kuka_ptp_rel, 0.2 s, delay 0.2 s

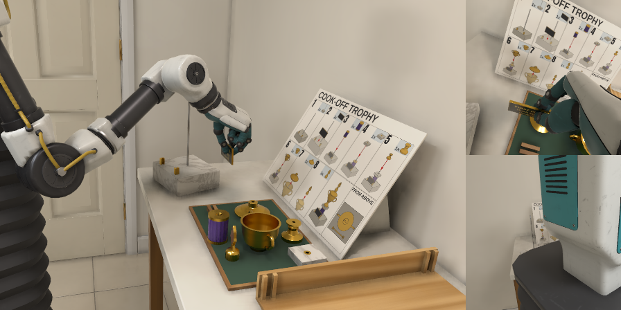R joints 11 13 112 1 -83 40, 503 -306 161, 18 19 -97, 84 -54 5, 0, tips 15 37 125, 23 50 126, 6 53 124, -10 43 56, -22 42 51. Torso joints 426. Base. Camera -191 -1004 498, 67 66 -34, 72 -69 6

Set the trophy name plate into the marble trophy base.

PTP_REL {A1 0.04, A2 0.00, A3 -0.07, A4 0.01, A5 0.02, A6 -0.01}
SET_base({forward -22.9, left -21.8, turn_left 3.38})
